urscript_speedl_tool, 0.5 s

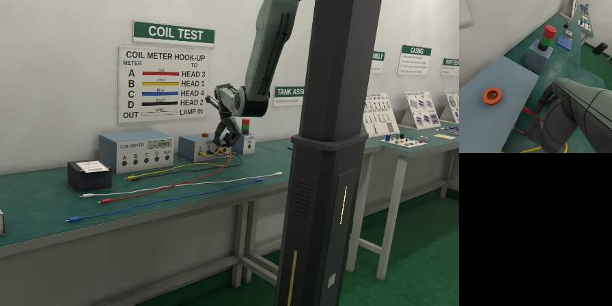R -4 445 1822, -33 94 -8, 72 31 62, 2, tips 22 42 128, 24 73 131, 8 54 76, -13 51 67. Base. Camera 510, 2 25 97, 100 -8 0

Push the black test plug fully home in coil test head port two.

speedl(in_tool([-0.023, -0.044, 0.062, -0.24, 0.00, -0.06]), a=5)
rq_move(243)
set_thumb([0.000, -0.002, 0.001])
set_index([0.000, 0.000, 0.000])
set_middle([0.000, -0.002, 0.020])
set_ring([0.000, -0.003, 0.017])
set_base([0.000, 0.000, 0.000])
